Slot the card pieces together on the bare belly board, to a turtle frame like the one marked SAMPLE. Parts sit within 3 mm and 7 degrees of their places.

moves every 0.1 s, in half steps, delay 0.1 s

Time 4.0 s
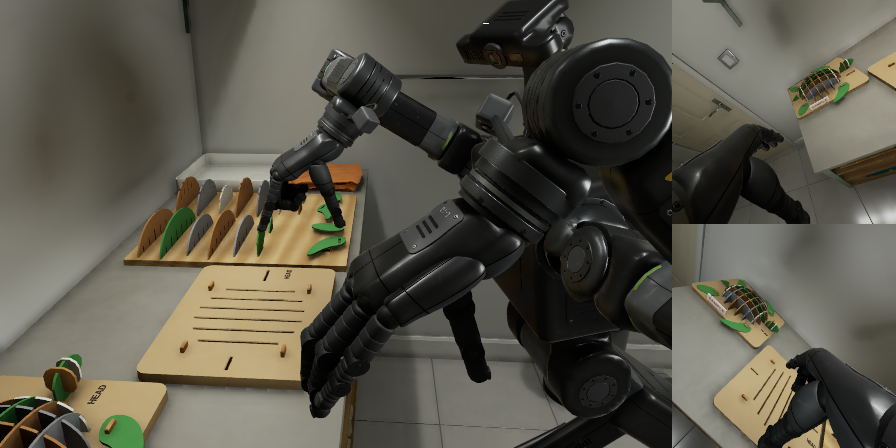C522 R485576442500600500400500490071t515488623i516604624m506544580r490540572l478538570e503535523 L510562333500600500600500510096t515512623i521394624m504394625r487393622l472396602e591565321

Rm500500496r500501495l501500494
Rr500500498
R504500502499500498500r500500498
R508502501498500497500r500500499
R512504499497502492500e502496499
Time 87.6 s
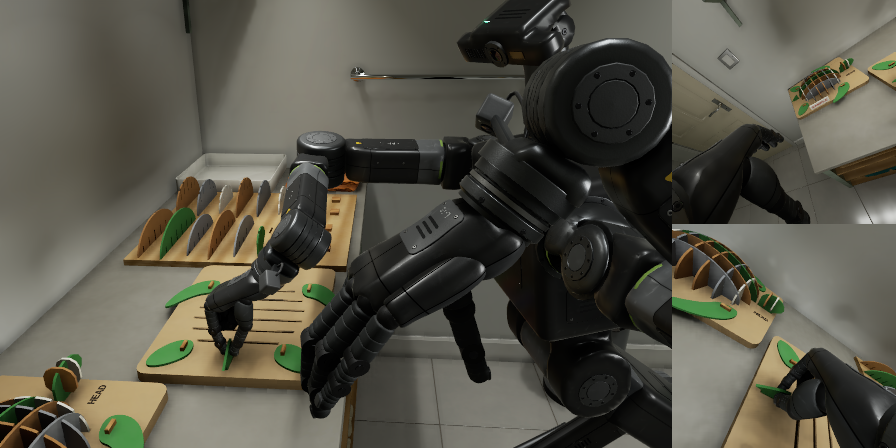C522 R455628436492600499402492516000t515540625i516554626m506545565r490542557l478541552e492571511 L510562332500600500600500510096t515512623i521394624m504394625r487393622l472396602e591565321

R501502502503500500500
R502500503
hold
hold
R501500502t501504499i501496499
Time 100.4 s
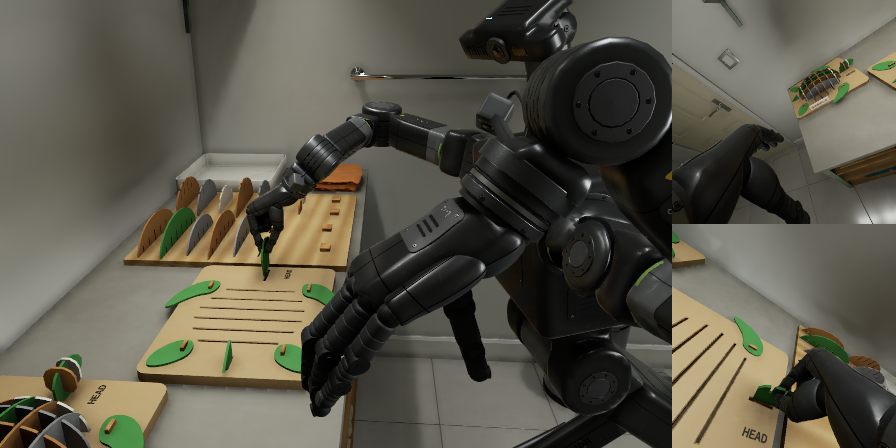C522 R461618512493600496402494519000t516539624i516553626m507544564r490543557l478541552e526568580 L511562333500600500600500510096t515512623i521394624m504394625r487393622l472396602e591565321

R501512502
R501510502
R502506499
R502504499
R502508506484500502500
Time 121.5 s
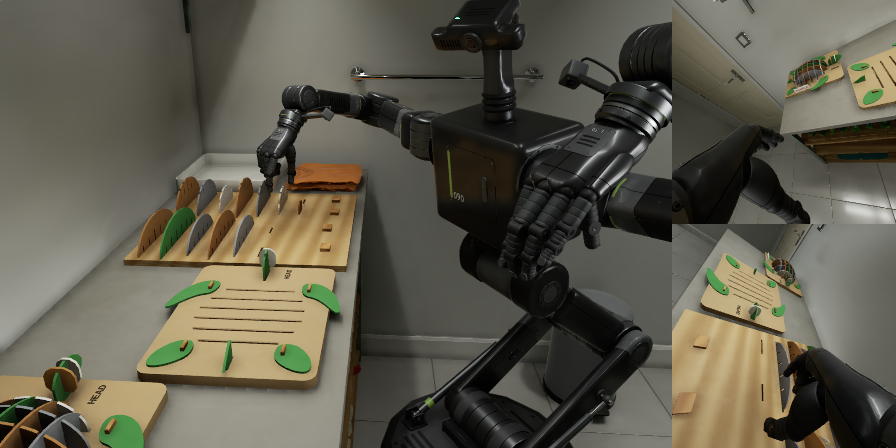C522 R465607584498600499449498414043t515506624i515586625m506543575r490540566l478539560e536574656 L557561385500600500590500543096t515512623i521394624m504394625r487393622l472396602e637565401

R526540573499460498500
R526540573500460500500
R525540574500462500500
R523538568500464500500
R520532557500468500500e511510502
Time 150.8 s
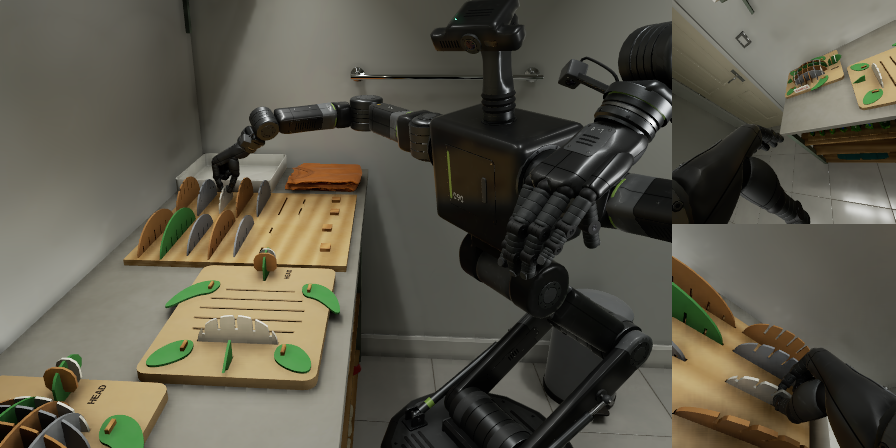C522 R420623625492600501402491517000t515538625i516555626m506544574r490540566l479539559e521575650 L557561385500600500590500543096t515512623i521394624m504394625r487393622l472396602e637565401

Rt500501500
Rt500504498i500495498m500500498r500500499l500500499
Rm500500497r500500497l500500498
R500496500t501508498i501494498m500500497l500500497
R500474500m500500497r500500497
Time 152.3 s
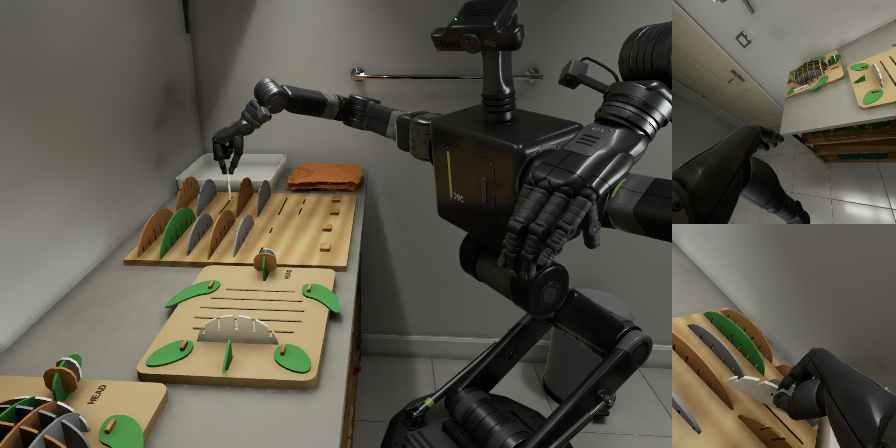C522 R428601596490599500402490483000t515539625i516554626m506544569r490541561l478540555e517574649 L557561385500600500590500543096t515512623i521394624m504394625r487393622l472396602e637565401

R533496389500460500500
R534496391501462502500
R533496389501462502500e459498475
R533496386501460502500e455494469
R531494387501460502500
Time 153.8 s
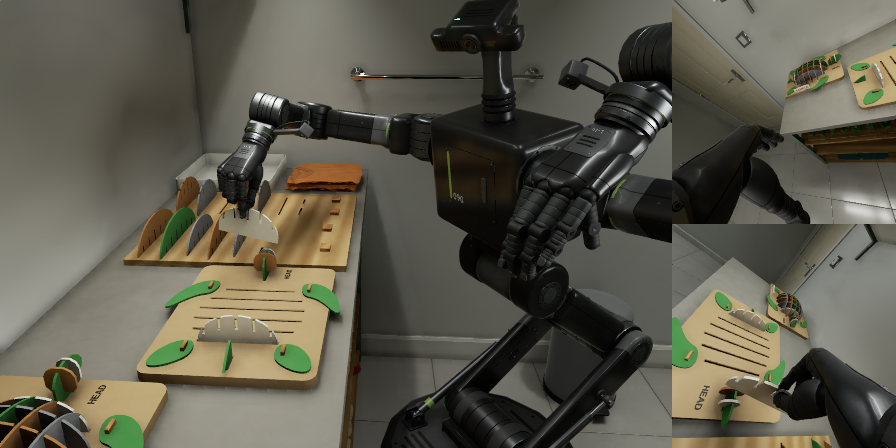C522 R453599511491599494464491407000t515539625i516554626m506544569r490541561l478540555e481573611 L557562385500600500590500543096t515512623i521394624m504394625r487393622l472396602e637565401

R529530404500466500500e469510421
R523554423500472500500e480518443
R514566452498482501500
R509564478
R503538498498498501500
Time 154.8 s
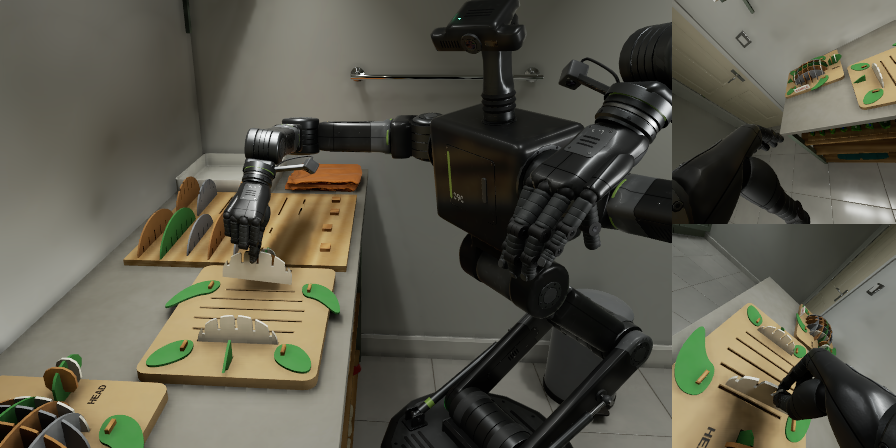C522 R458614494492599492484491402000t515539625i516554626m506544569r490541561l478540555e477579598 L557562385500600500590500543096t515512623i521394624m504394625r487393622l472396602e637565401

hold
R501498504
R502498506
hold
hold
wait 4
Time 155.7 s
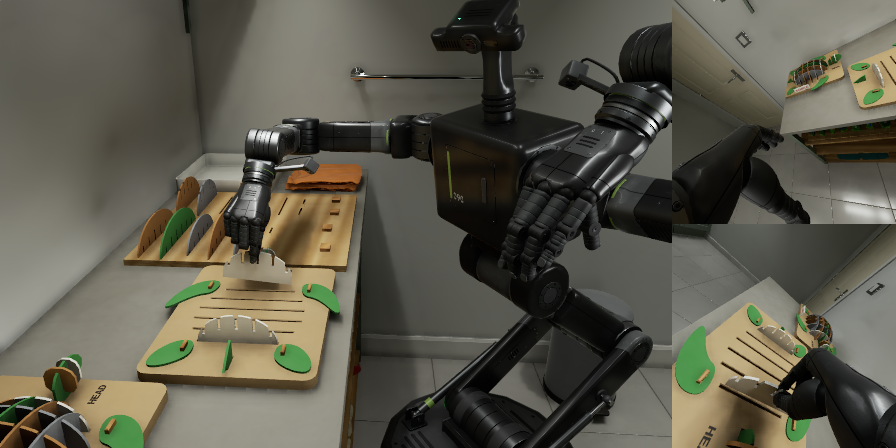C522 R458614494492599492484491402000t515539625i516554626m506544569r490541561l478540555e477579598 L557562385500600500590500543096t515512623i521394624m504394625r487393622l472396602e637565401

R501502504497500500500
R499508506496500498500
R499514506
R500514503
R501514502
R503512500
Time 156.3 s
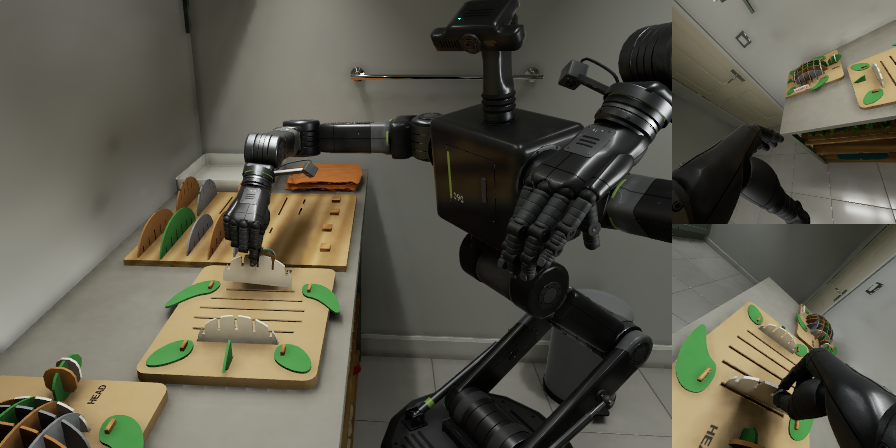C522 R458616495493599491483490402000t515539625i516554626m506544569r490541561l478540555e477581599 L557562385500600500590500543096t515512623i521394624m504394625r487393622l472396602e637565401

R504510502
R504510502
R504506502
R505504504499500498500
R502506503498500494500
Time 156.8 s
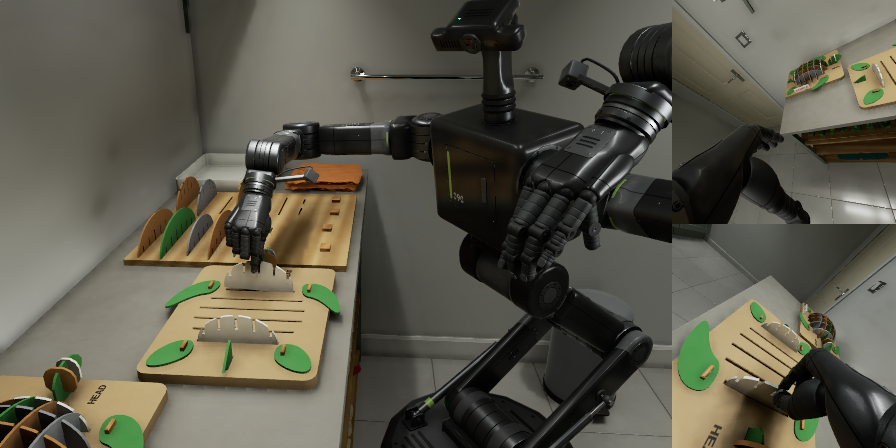C522 R459620494492599491484490402000t515539625i516554626m506544569r490541561l478540555e477583599 L557562385500600500590500543096t515512623i521394624m504394625r487393622l472396602e637565401

R495510504497500490500
R492514503499500488500
R494514502
R498508501499500496500
R500502503
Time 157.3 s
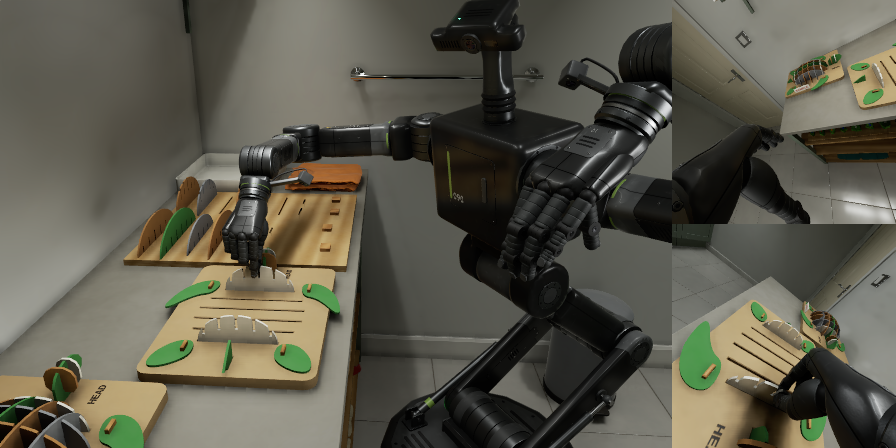C522 R458622494499600490483490402000t515539625i516554626m506544569r490541561l478540555e477585599 L557562385500600500590500543096t515512623i521394624m504394625r487393622l472396602e637565401

hold
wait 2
Rt500503499i500496499
R500502503t500499500i500499500
R500500503i500501500
Rt500498500i500502500
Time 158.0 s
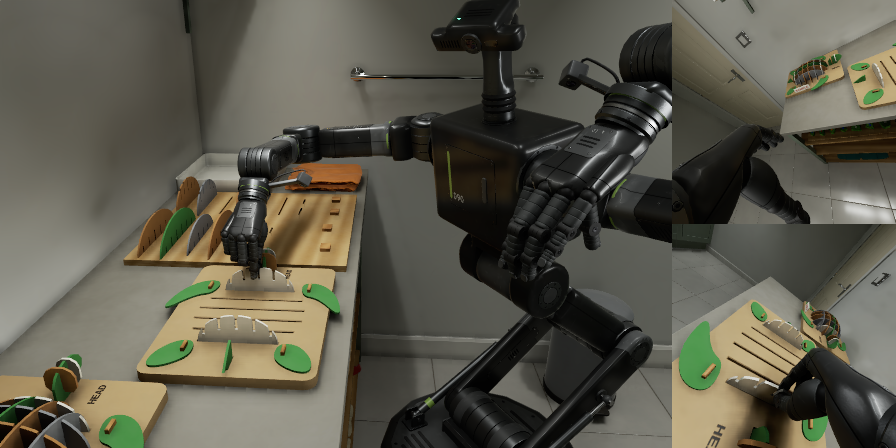C522 R458623494500599490483490402000t515538625i516554626m506544569r490541561l478540555e477585599 L557562385500600500590500543096t515512623i521394624m504394625r487393622l472396602e637565401

R501496502t500498500i500503500
R501492502t500498500i499507501
R502470503t500493499i498516500m500500502r500500502l500500501
R502448509500502500500t500491499i498516499m500500504l500500502
R498438538500512500500t500494499i499509498m500500504r500499503
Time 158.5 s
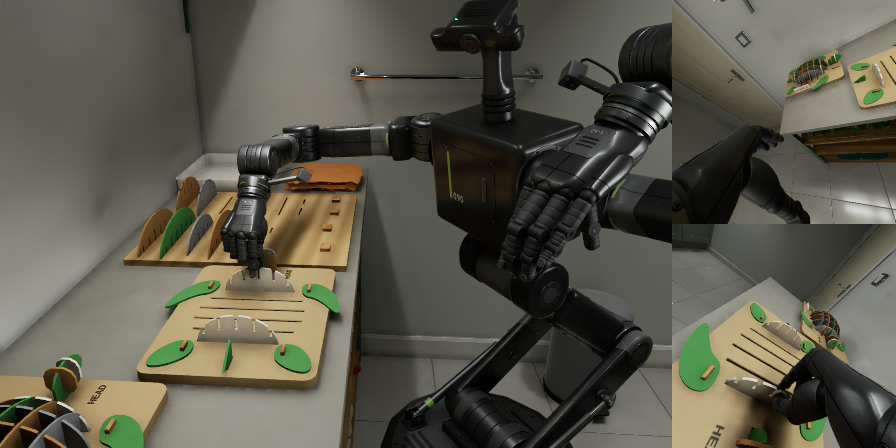C522 R458620494500599490483490402005t515533625i515561627m506544570r490541562l478540556e477584599 L557562385500600500590500543096t515512623i521394624m504394625r487393622l472396602e637565401

R495444571500524500500t500498500i500501499r500500502l500500502e519466560
R493464599500534500500m500500502r500500502
R493480615500538500500m500500501r500500502
R493494619502540499500
R492494618502542499500l501499501
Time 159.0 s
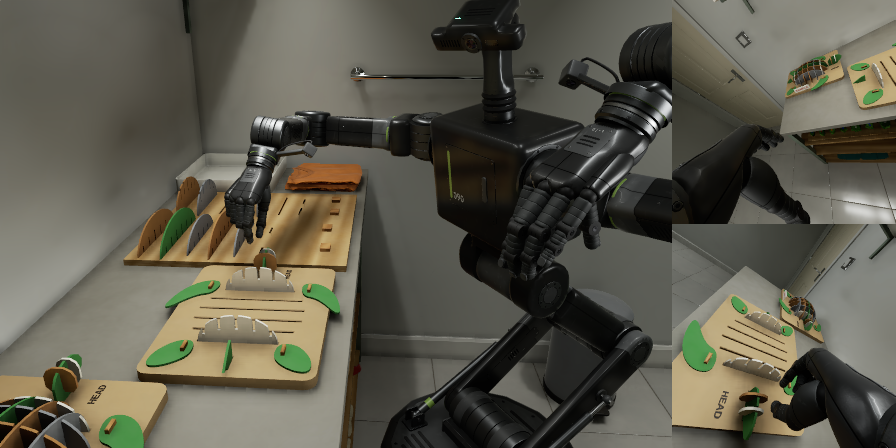C522 R456611515497599490460490409011t515529624i515565625m506544574r490540565l478540558e483578614 L557561385500600500590500543096t515512623i521394624m504394625r487393622l472396602e637565401

R492494618502542499500
R490494619500540500500
R492494618500540500500
R492494618502540499500
R492494618503542500500
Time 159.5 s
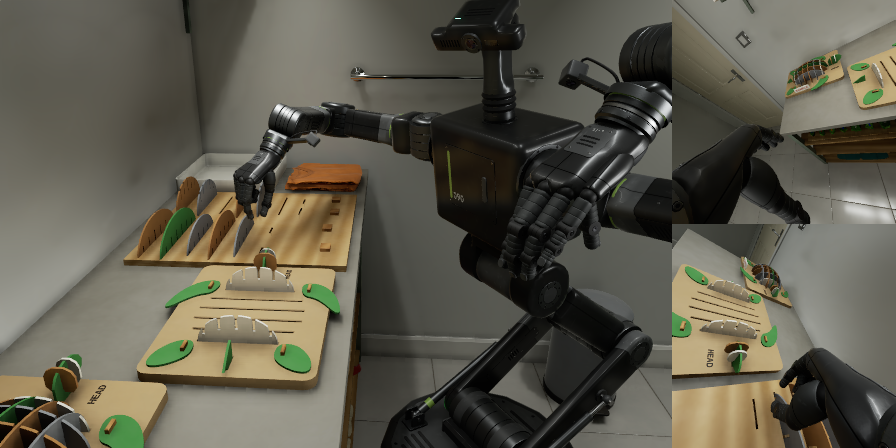C522 R454609546494600492428490431011t515529624i515565625m506544574r490540566l479539559e503576639 L557561385500600500590500543096t515512623i521394624m504394625r487393622l472396602e637565401

R492494618503540500500
R491494616502540499500
R492494618502542499500
R490494619502542499500e574496540
R491494616500540500500
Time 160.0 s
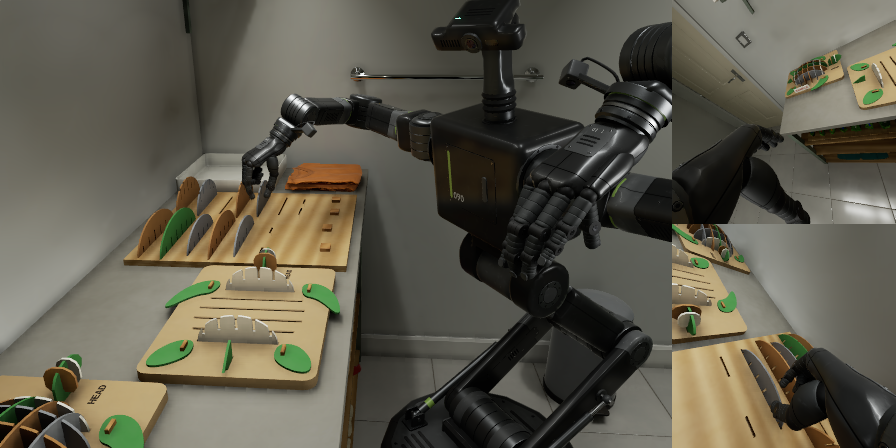C522 R452608573492600495410491457011t515529624i515565625m506544574r490540566l479539559e519574649 L557561385500600500590500543096t515512623i521394624m504394625r487393622l472396602e637565401

R490494614500540500500
R489496617502542499500
R489496617502542499500
R491494616502542499500e548498512
R491494616503540500500e544502510
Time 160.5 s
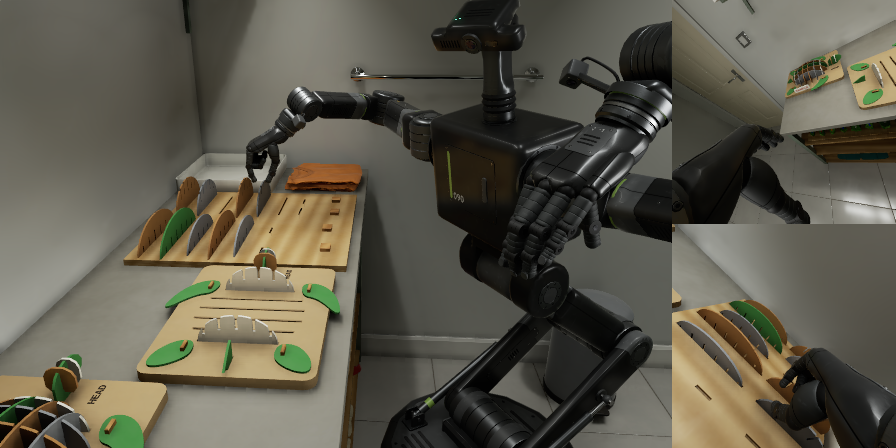C522 R449607604492600498401492495011t515529624i515565625m506544574r490540566l479539559e538573656 L558561385500600500590500543096t515512623i521394624m504394625r487393622l472396602e637565401

R492498610503538500500e538502507
R493516585500530500500
R494530556500522500500
R496528525
hold
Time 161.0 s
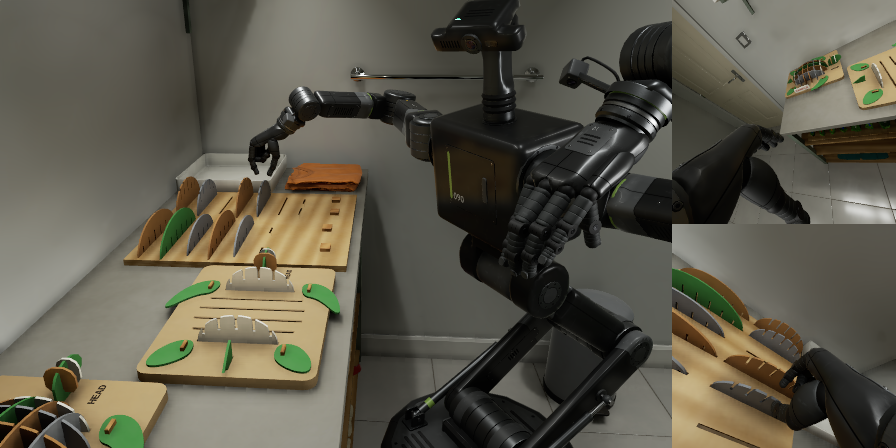C522 R447610623491600500402492517011t515529624i515565625m506544574r490540566l479539559e544573657 L558561385500600500590500543096t515512623i521394624m504394625r487393622l472396602e636565401

hold
R500498500
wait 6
R499500498
R496500495
hold
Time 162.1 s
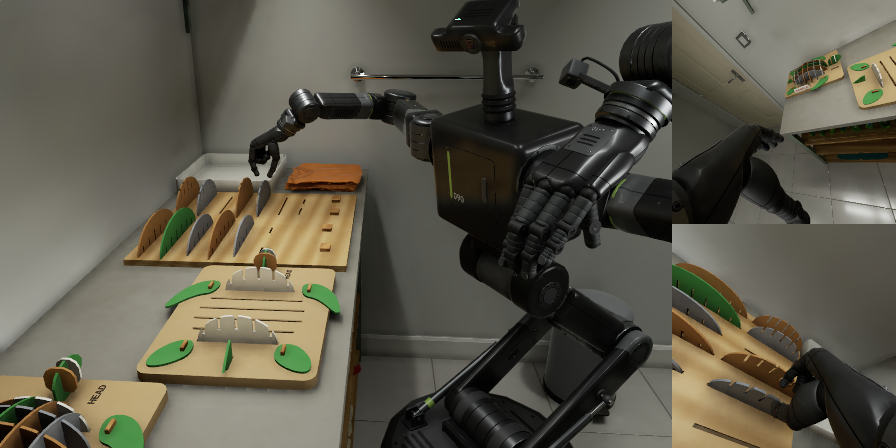C522 R447611623491600501402491517011t515529624i515565625m506544574r490540566l479539559e544573657 L558561385500600500590500543096t515512623i521394624m504394625r487393622l472396602e636565401

hold
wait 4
R500514500t500505500i500495500
R500528500502500499500
R500536500t500505500i500494500
R497532500t500505500i501494500
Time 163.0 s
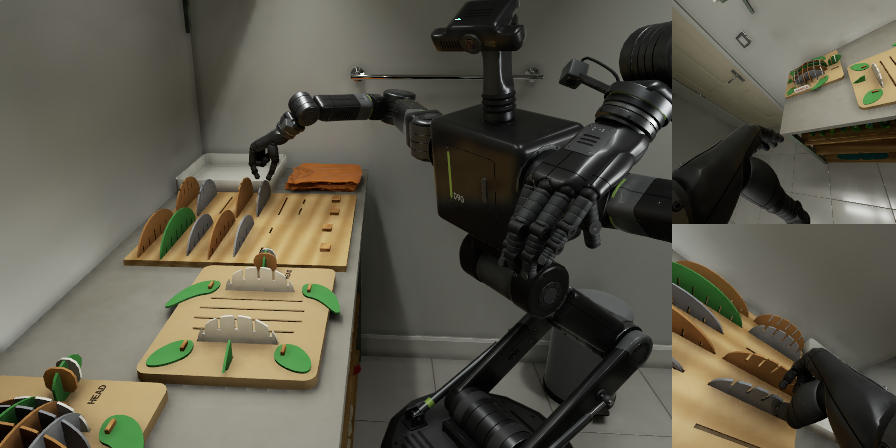C522 R447614623492600501402491517006t515532624i515562626m506544574r490540566l479539559e544573657 L558561385500600500590500543096t515512623i521394624m504394625r487393622l472396602e636565401

R497524500t500504500i501494500
R499516498t500504500i501494500
R500508500t500505500i501494500
Rt500505500
Rt500502499i500496499
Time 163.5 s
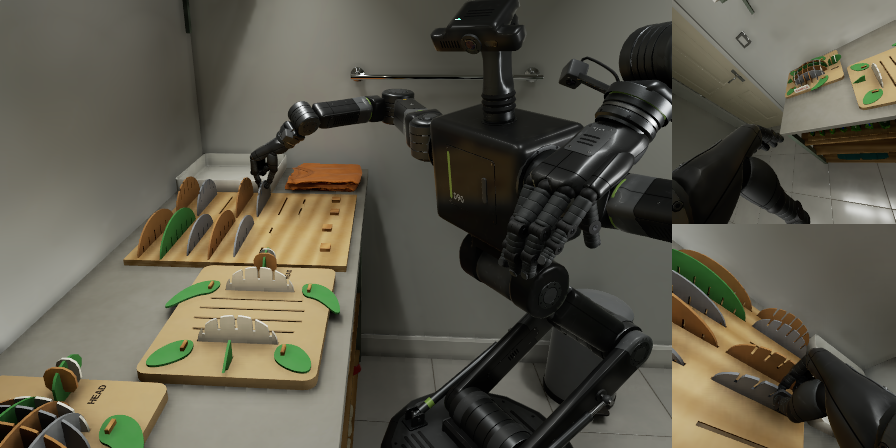C522 R447619623492600501402492517000t515538625i516554626m506544574r490540566l479539559e544572657 L558561385500600500590500543096t515512623i521394624m504394625r487393622l472396602e636565401

Rt500504498i500495498m500500498r500501498l500500498
Rm500500497r500500497
R500496500m500500497l500500497
R500474500m500500497r500500497
R499446496
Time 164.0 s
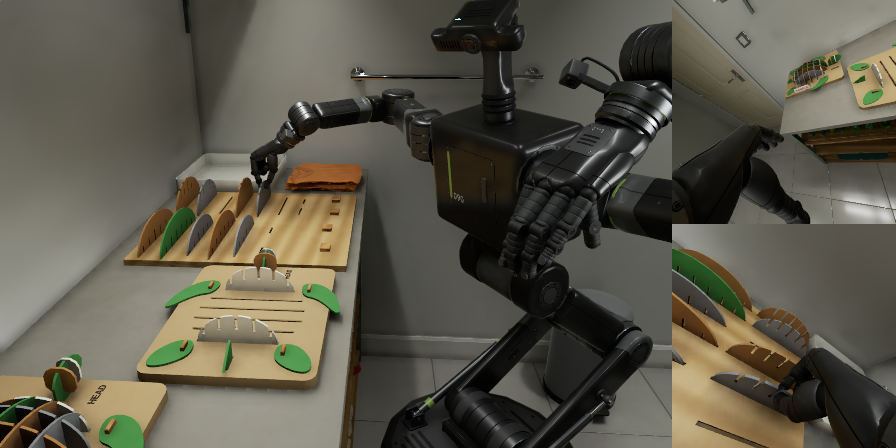C522 R447619623492600501402492517000t515538624i516553626m506544571r490540564l478539557e544572657 L558561385500600500590500543096t515512623i521394624m504394625r487393622l472396602e636565401

R498418484500496500500e483508497
R500406466500492500500m500500498r500501499l501501499e472510496
R501418437500482500500
R502442409502476499500
R504468390503470500500
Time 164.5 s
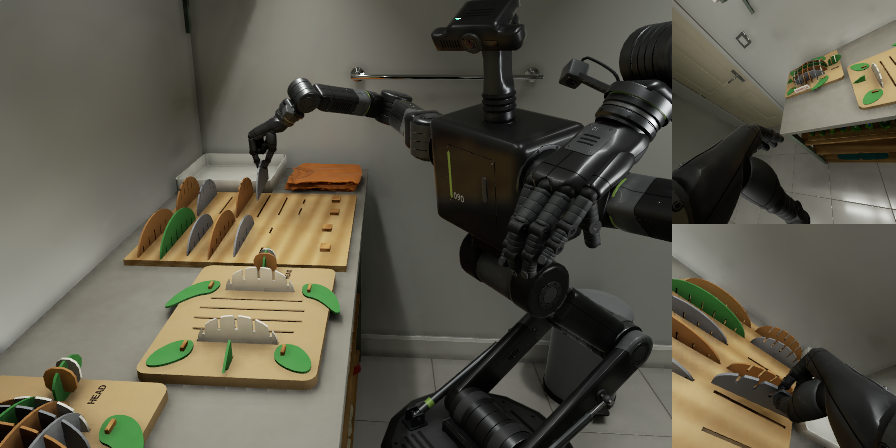C522 R447602617491600501401491512000t515538624i516553626m506544568r490541561l479540555e540573657 L558561385500600500590500543096t515512623i521394624m504394625r487393622l472396602e636565401

R503486383501468502500
R505496382500468500500
R506496379500466500500
R504498380500466500500
R504498380500466500500
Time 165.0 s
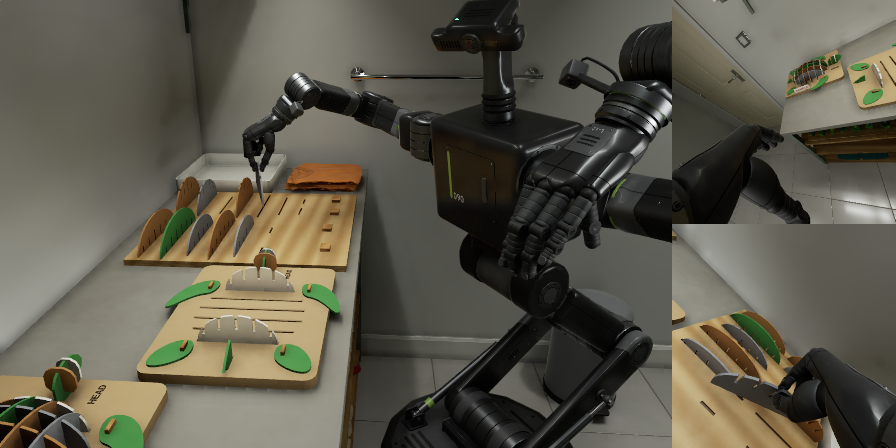C522 R449598586491600500402491482000t515538624i516553626m506544568r490541561l479540555e521574650 L557561385500600500590500543096t515512623i521394624m504394625r487393622l472396602e637565401

R505498382500468500500
R505498382500468500500
R504496380500468503500e423500445
R504496380500468503500e424494437
R505494382501468502500
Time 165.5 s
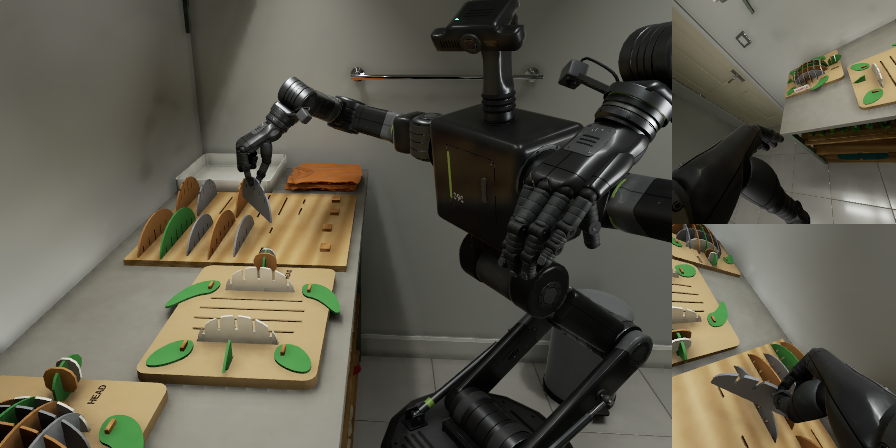C522 R450597559491600498410491458000t515538624i516553626m506544568r490541561l479540555e505575640 L557561385500600500590500543096t515512623i521394624m504394625r487393622l472396602e637565401

R507496381500466500500
R506496384500466500500
R505498385500468500500
R505496385500468500500
R506496384498468501500e450496412
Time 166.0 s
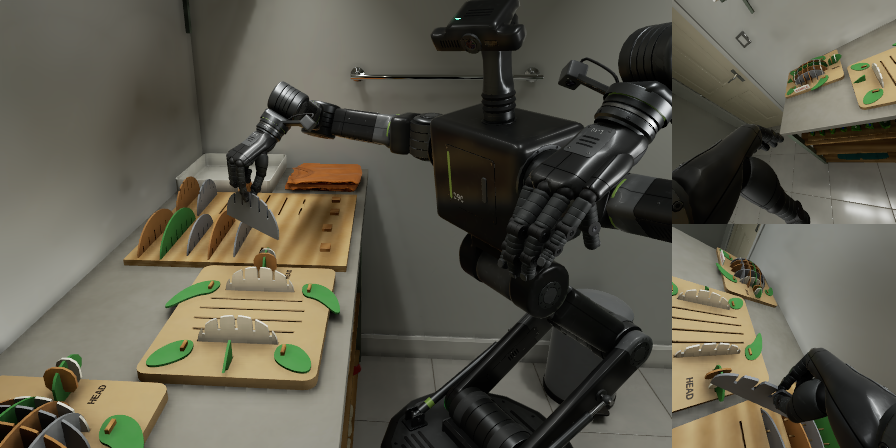C522 R451597529491600497425491435000t515538624i516553626m506544568r490541561l479540555e487575622 L557562385500600500590500543096t515512623i521394624m504394625r487393622l472396602e637565401

R506496384500468503500
R506496384500468503500
R506496384498468501500
R506496384500466500500
R507496385501468502500
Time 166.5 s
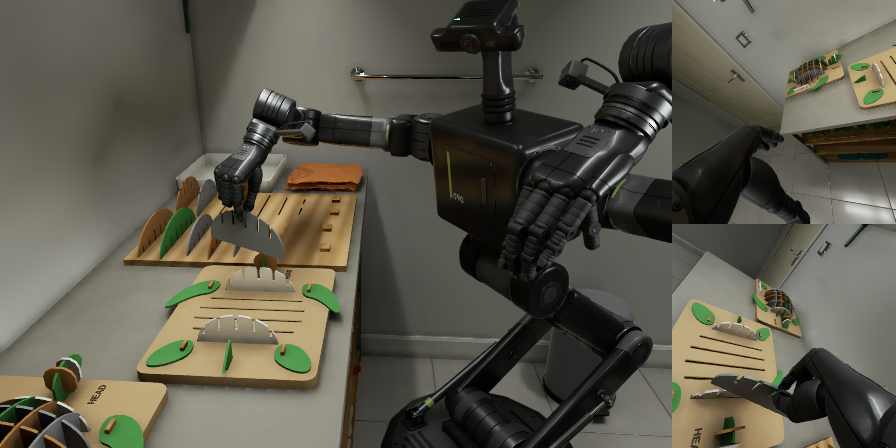C522 R453596500492600495446491416000t515538624i516553626m506544568r490541561l479540555e477574598 L557562385500600500590500543096t515512623i521394624m504394625r487393622l472396602e637565401

R507496385500468503500e487492395
R507498385498468501500e495494395
R504502388498468501500e502498394
R505528399498472501500e506514404
R504554418498476501500e508528422
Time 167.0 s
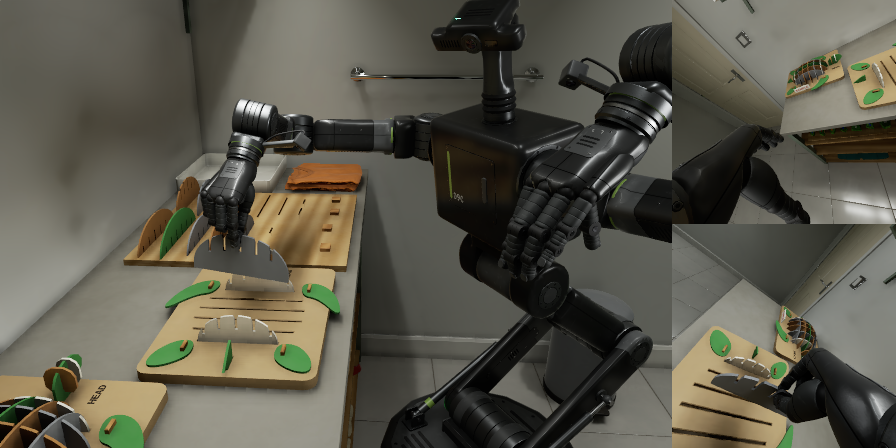C522 R454597468493600494474492404000t515538624i516553626m506544568r490541561l479540555e474574566 L557562385500600500590500543096t515512623i521394624m504394625r487393622l472396602e637565401

R502570449498484501500
R499566476
R499538496
R502514503
hold
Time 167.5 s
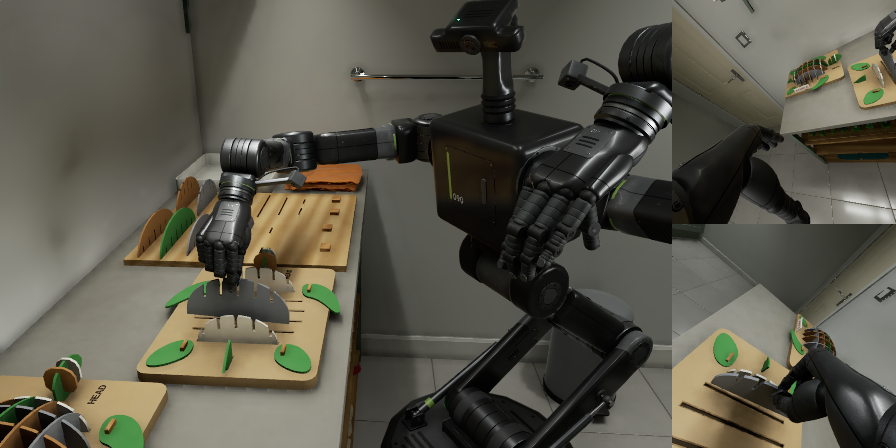C522 R455610458494600493483492402000t515538624i516553626m506544568r490541561l479540555e475580560 L557562385500600500590500543096t515512623i521394624m504394625r487393622l472396602e637565401

hold
hold
hold
hold
R502496506
